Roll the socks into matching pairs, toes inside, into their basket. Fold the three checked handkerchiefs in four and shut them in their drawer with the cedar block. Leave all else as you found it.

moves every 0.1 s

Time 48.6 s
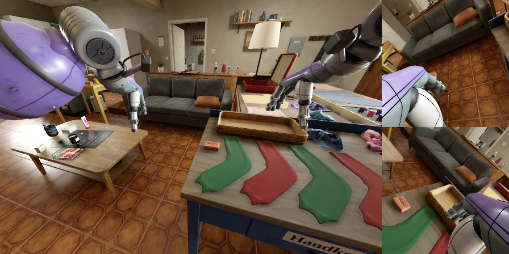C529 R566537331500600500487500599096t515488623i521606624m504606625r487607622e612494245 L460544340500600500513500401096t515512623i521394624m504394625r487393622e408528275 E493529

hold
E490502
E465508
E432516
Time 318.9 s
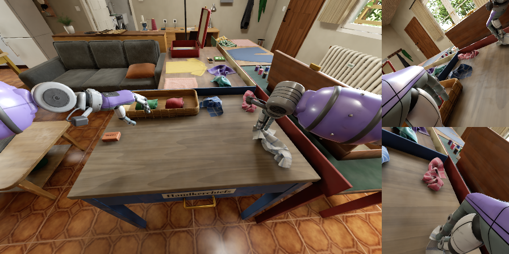C545 R574596347499600500555500583000t515542625i523551626m504550625r488547622e613545270 L453578341525594524434535434052t515487624i521420625m504420625r488419621e384527254 E495545

R494479500503494498500e503490499
R494479500503494498500
R494479499503494499500
R495479499503494499500
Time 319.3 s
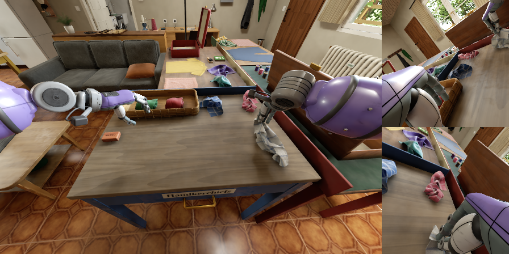C545 R572586346502600505547495588000t515542625i523550626m504550625r488547622e614541269 L453578340525594524434535434052t515487624i521420625m504420625r488419621e384527254 E495545

R495479500503494498500
R494478500503494498500
R494478500503494498500
R495479500503495499500
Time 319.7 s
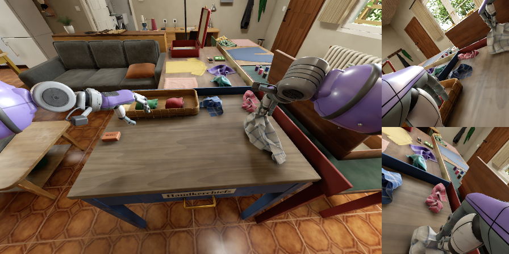C545 R569577347504599510539489592000t515542625i523550626m504550625r488547622e615538269 L453578340525594524434535434052t515487624i521420625m504420625r488419621e384527254 E495545

R493479500503494499500
R487479500504491499500
R479478500505488500500
R475477500506487500500
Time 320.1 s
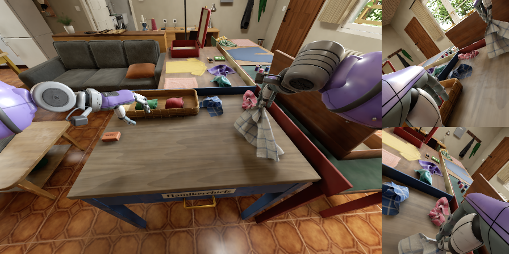C545 R563567347503599517526483595000t514542624i523550626m504550625r488547622e615536269 L453578340524594524434535434052t515487624i521420625m504420625r488419621e383527254 E495545

R476478500506487500500
R476477500506487500500e497491504
R476477500506487500500
R475477500506487500500
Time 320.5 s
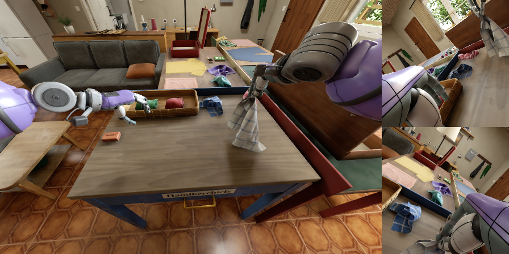C545 R553557347500597526507474596000t514542624i523549625m504550625r488547622e614534271 L453578341524594524434535434052t515487624i521420625m504420625r488419621e384527254 E495545

R476479501505487501500
R476477501505487501500
R476477501506487500500
R476478500506487500500
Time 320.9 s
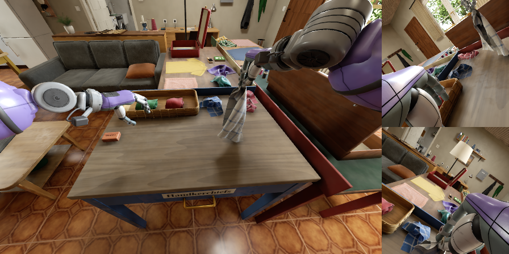C545 R542548348494594533489466594000t514542624i522549625m504550625r488547622e612532274 L453578341524594524434535434052t515487624i521420625m504420625r488419621e384527254 E495545

R476478500506486500500
R477477501506487500500
R477478501505487501500
R481485501503490501500
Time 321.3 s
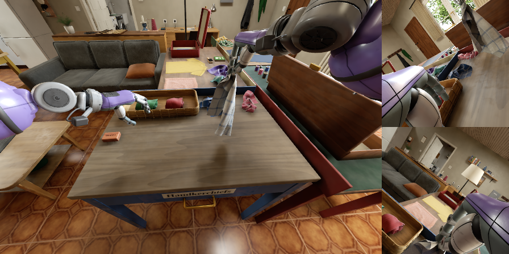C545 R531538348487591539471459586000t513542624i522549625m504550625r488547622e609531277 L453578341524594524434535434052t515487624i521420625m504420625r488419621e384527254 E495545

R486490502502493500500
R489494502501494500500
R490495502500495501500
R493497501500497501500
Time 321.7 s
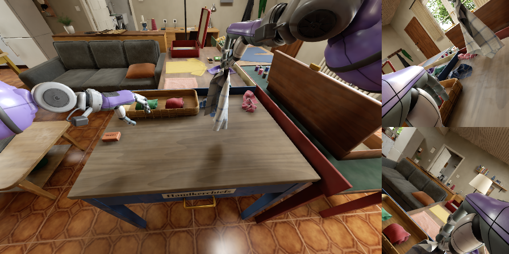C545 R526535349482591539463458583000t513542624i522548625m504550625r488547622e606530280 L453578341524594524434535434052t515487624i521420625m504420625r488419621e384527254 E495545

Re500497500
hold
hold
hold
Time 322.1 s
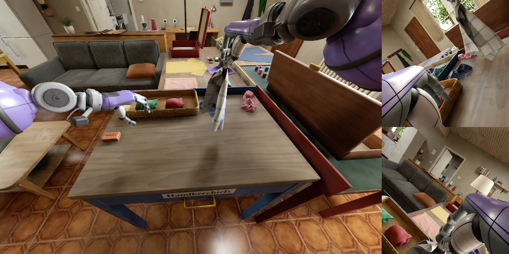C545 R525534349482590539462457582000t513542624i522548625m504551625r488547622e606529280 L453578341524594524434535434052t515487624i521420625m504420625r488419621e384527254 E495545

hold
hold
hold
hold
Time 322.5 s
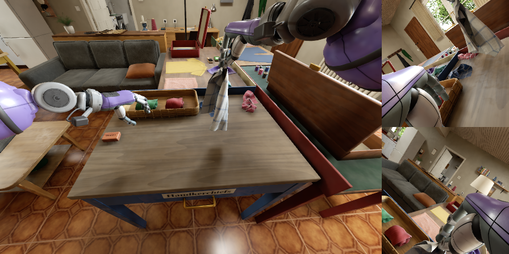C545 R525534349482590539462457582000t513542624i522548625m504551625r488547622e606529280 L453578341524594524434535434052t515487624i521420625m504420625r488419621e384527254 E495545

hold
hold
hold
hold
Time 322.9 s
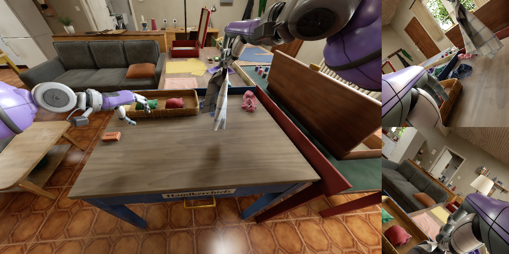C545 R525534349482590539462457582000t513542624i522548625m504551625r488547622e606529280 L453578341524594524434535434052t515487624i521420625m504420625r488419621e384527254 E495545

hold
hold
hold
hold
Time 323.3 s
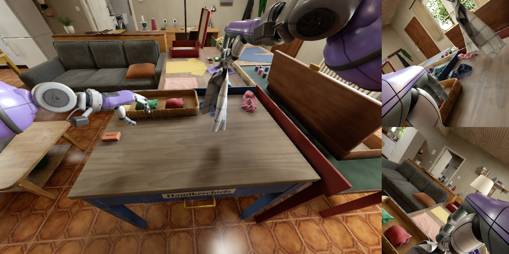C545 R525534349482590539462457582000t513542624i522548625m504551625r488547622e606529280 L453578341524594524434535434052t515487624i521420625m504420625r488419621e384527254 E495545

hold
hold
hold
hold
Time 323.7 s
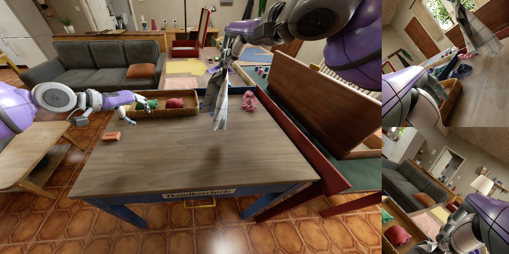C545 R525534349482590539462457582000t513542624i522548625m504551625r488547622e606529280 L453578341524594524434535434052t515487624i521420625m504420625r488419621e384527254 E495545

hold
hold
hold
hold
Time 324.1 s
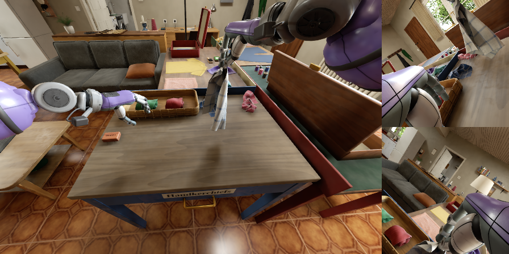C545 R525534349482590539462457582000t513542624i522548625m504551625r488547622e606529280 L453578341524594524434535434052t515487624i521420625m504420625r488419621e384527254 E495545

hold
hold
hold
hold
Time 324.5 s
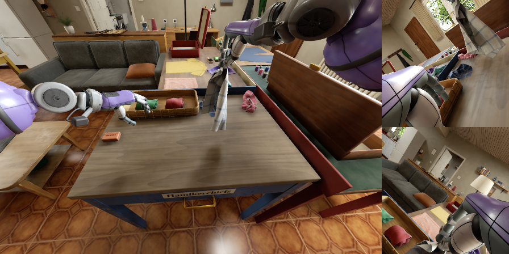C545 R525534349482590539462457582000t513542624i522548625m504551625r488547622e606529280 L453578341524594524434535434052t515487624i521420625m504420625r488419621e384527254 E495545

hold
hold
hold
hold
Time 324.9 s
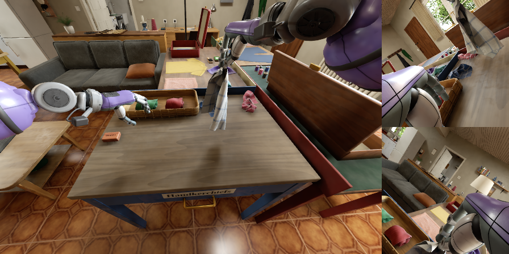C545 R525534349482590539462457582000t513542624i522548625m504551625r488547622e606529280 L453578341524594524434535434052t515487624i521420625m504420625r488419621e384527254 E495545

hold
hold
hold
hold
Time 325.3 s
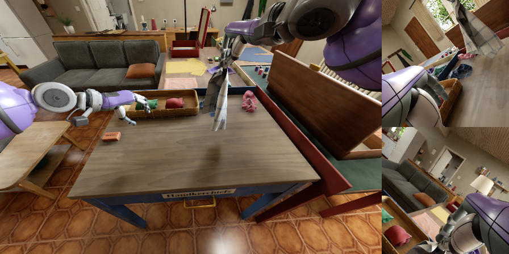C545 R525534349482590539462457582000t513542624i522548625m504551625r488547622e606529280 L453578341524594524434535434052t515487624i521420625m504420625r488419621e384527254 E495545

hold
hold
L504500499498497494500t500498500i500502500m500502500r500502500
L508500499496494489500t500495500i500505500m500505500r500505500
L510500499495493486500
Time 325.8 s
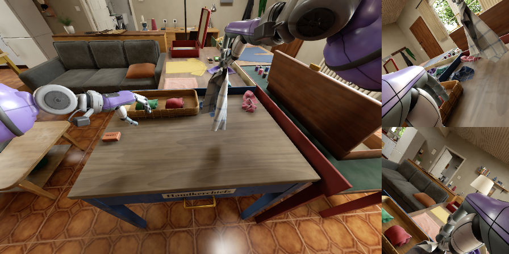C545 R525534349482590539462457582000t513542624i522548625m504551625r488547622e606529280 L455578340531592523440538430048t515485624i521422625m504422625r488421621e383528254 E495545

L510499499495493486500t500495500i500505500m500505500r500505500
L510500499495493486500t500496500i500505500m500505500r500505500
L510500499495493486500t500496500r500505500
L510500498495493485500t500500499i500501500m501500500e500504500
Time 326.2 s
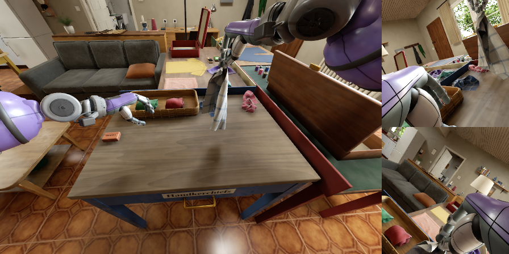C545 R525534349482590539462457582000t513542624i522548625m504551625r488547622e606529280 L460578340548586520456543421037t515480624i521428625m504428625r488427621e383531253 E495545

L510500498495493486500t500495499i500503499m500501499
L510500498495493486500t500499500i500501500m500501500
L510501499495493486500t500498500i500501500
L510501499495493486500t500495500i500503500m500502500
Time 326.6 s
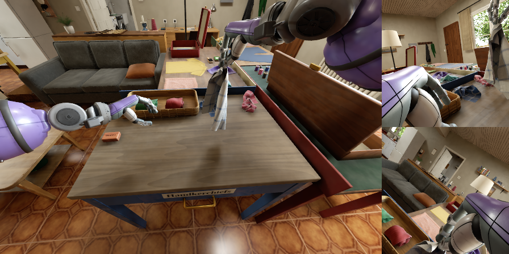C545 R525534349482590539462457582000t513542624i522548625m504551625r488547622e606529280 L465577339563575520474544414033t515478624i521430625m504429625r488429621e383532254 E495545

L511500498495493486500t500500501i500499500m500500501
L510501498495493486500i500499500m500499500
L511501498496493486500t500502500m500499500
L511501498496493486500
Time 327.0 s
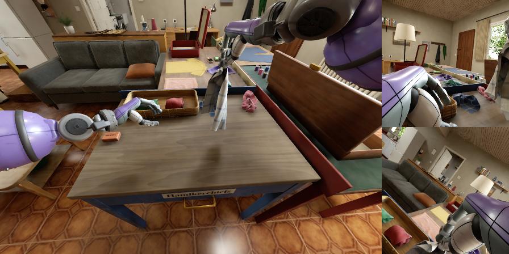C545 R525534349482590539462457582000t513542624i522548625m504551625r488547622e606529280 L470577338575562522493541409033t515477625i521429625m504429625r488429621e384533255 E495545

L510501498495493486500
L511501498495493486500
L511501498495493486500
L511500498495493486500
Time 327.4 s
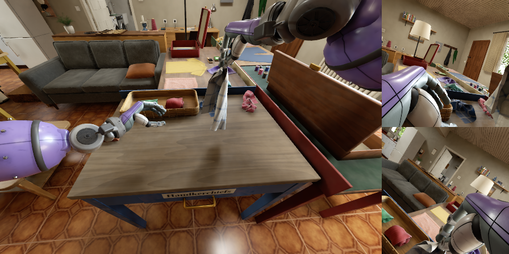C545 R525534349482590539462457582000t513542624i522548625m504551625r488547622e606529280 L475577338584547527511534407033t515477624i521429625m504429625r488429621e385537257 E495545

L511501497495493486500
L512501498495493486500
L511501498496493486500
L511501498495493486500
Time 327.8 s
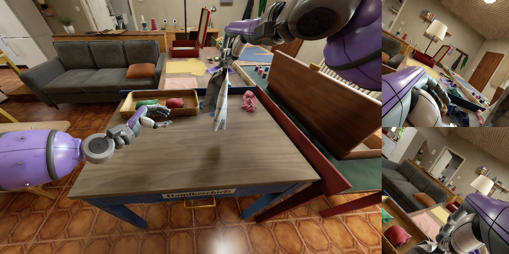C545 R525534349482590539462457582000t513542624i522548625m504551625r488547622e606529280 L480576337589531533526523406033t515477624i521429625m504429625r488429621e387542260 E495545

L512501497495493486500
L512500497496493486500
L512501498495493486500
L512501498495493486500
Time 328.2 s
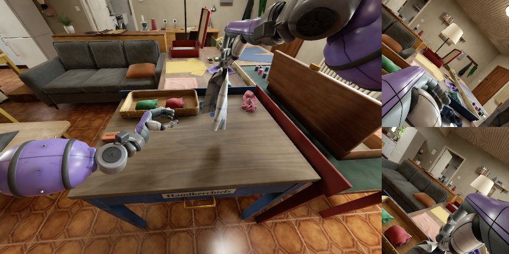C545 R525534349482590539462457582000t513542624i522548625m504551625r488547622e606529280 L485576336590514541540509409033t515477624i521429625m504429625r488429621e391548263 E495545

L512501498496494487500
L515501502497496492500
L518501507
L520500510
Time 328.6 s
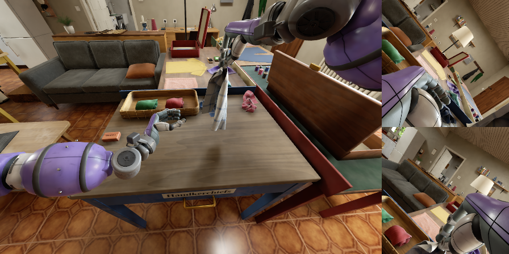C545 R525534349482590539462457582000t513542624i522548625m504551625r488547622e607529280 L490576337589505546546500411033t515477624i521429625m504429625r488429621e396553268 E495545

L519501510
L519501510
L519501510
L519501510e518502515
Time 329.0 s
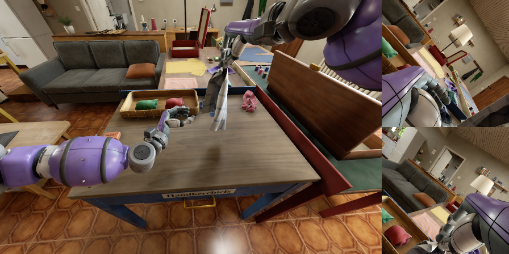C545 R525534349482590539462457582000t513542624i522548625m504551625r488547622e606529280 L500576342589505546546500411033t515477624i521429625m504429625r488429621e404555274 E495545

L517501509e517501514
L511500506
L504500502500500500500
R500500500 L500500500
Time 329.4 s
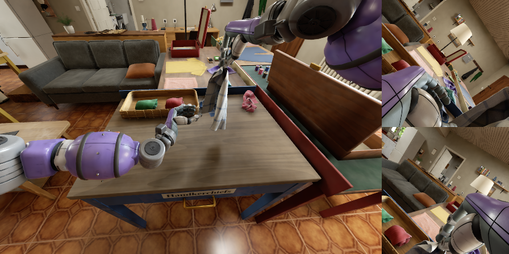C545 R525534349482590539462457582000t513542624i522548625m504551625r488547622e606529280 L505576344589505546546500411033t515477624i521429625m504429625r488429621e408555278 E495545

hold
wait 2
L501500500
L505501502
L510501505
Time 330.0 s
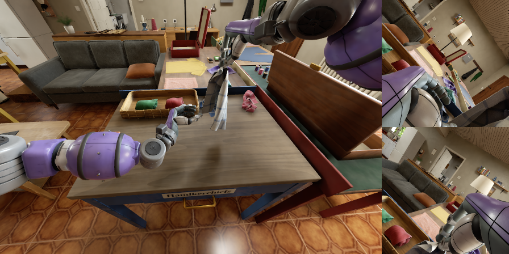C545 R525534349482590539462457582000t513542624i522548625m504551625r488547622e607529280 L505577345589505546546500411033t515477624i521429625m504429625r488429621e409555278 E495545

L512501507
L512501506
L512501506
L511501506
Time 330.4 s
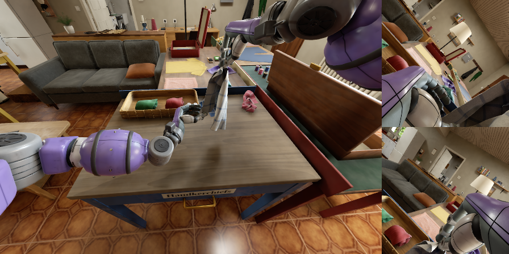C545 R525534349482590539462457582000t513542624i522548625m504551625r488547622e607529280 L511577348589505546546500411033t515477624i521429625m504429625r488429621e414556281 E495545

L507500504
hold
hold
hold
Lt500496500i500504500m500505500r500505500
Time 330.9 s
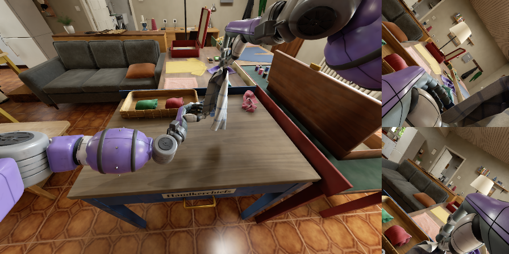C545 R525534349482590539462457582000t513542624i522548625m504551625r488547622e606529280 L512577349589505546546500411033t515477624i521429625m504429625r488429621e415556282 E495545

hold
Lt500496500i500504500m500505500
Lt500497500i500504500m500505500r500505500
Lt500497500i500504500m500505500
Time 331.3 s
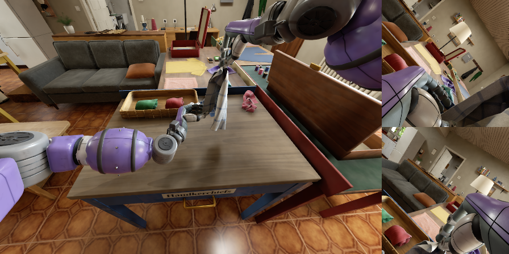C545 R525534349482590539462457582000t513542624i522548625m504551625r488547622e606529280 L512577349589505546546500411023t515473624i521434625m504435625r488434621e415556282 E495545

Lt500497500i500504500m500505500r500505500
Lt500497500i500504500m500505500r500505500
Lt500497500i500504500m500505500r500505500
Lt500496500i500504500m500505500r500505500
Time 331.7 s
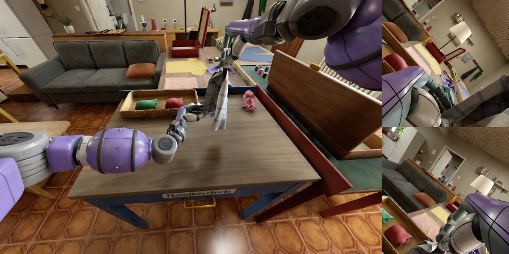C545 R525534349482590539462457582000t513542624i522548625m504551625r488547622e606529280 L512577349589505546546500411014t515469624i521439625m504441625r488440621e415556282 E495545

Li500505500m500505500r500505500
Lt499496500i500505500m500505500r500505500
Lt499496500i500505500m500505500r500505500
Lt500496500i500505500m500504500r500504500
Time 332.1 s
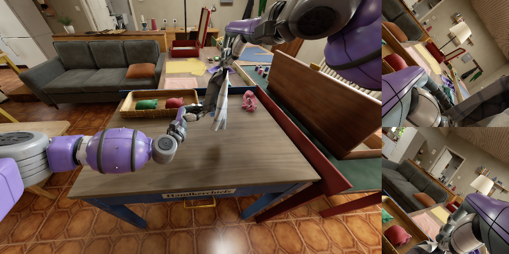C545 R525534349482590539462457582000t513542624i522548625m504551625r488547622e606529280 L512577349589505546546500411004t515465624i521444625m504447626r488446622e415556282 E495545

Lt500496500i500505500
Lt500496500i500505500m500503500r500503500
Lt500496500i500505499m500505500r500505500
Lt500495500i500505499
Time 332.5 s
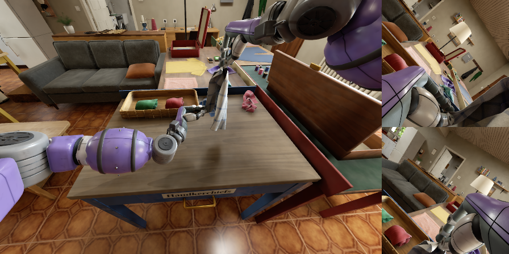C545 R525534349482590539462457582000t513542624i522548625m504551625r488547622e606529280 L512577349589505546546500411000t515462624i521448626m504450626r488450622e415556282 E495545

Lt500494500
Li500503499
Lt501490497i499506498m501504498
Lt502483493i498510496m501506496
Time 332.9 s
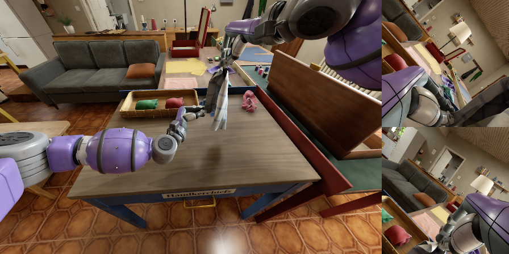C545 R525534349482590539462457582000t513542624i522548625m504551625r488547622e606529280 L512577349589505546546500411000t515461626i522450626m504451627r488453622e415556282 E495545

Lt502478492i498513495m501507496
Lt502479492
hold
hold
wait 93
